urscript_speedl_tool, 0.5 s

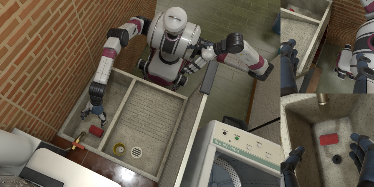R -213 1056 291, -19 89 -41, -86 5 51, 100, tips 0 -60 145, 23 58 147, 0 58 147, -23 58 147. L 300 837 576, -68 73 12, 14 -4 99, 126, tips 0 76 145, 23 -74 147, 0 -74 147, -23 -74 147. Camera 1253, 4 92 40, 100 -5 0

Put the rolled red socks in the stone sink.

halt
